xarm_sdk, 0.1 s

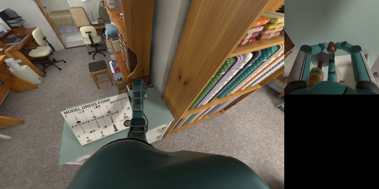R 561 -231 882, 0 0 -100, -75 66 0, 22, tips 0 -20 152, 17 10 152, -16 9 152. Base. Head -24 52. Camera 99 -31 1566, 56 -25 -79, -41 -91 0
arm.set_servo_cartesian([561.1, -230.8, 881.5, 180.0, 0.1, -131.0])
arm.set_gripper_position(127)
arm.move_thumb(0.0, -19.5, 151.8)
arm.move_index(16.9, 9.7, 152.1)
arm.move_middle(-16.4, 9.5, 152.3)
base.move(0.0, 0.0, 0.0)
head.move(-24.1, 52.1)

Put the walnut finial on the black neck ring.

arm.set_servo_cartesian([560.9, -230.2, 907.4, 179.9, 0.1, -131.0])
arm.set_gripper_position(42)
arm.move_thumb(0.0, -10.9, 147.8)
arm.move_index(5.2, 3.2, 146.1)
arm.move_middle(-3.9, 2.2, 145.5)
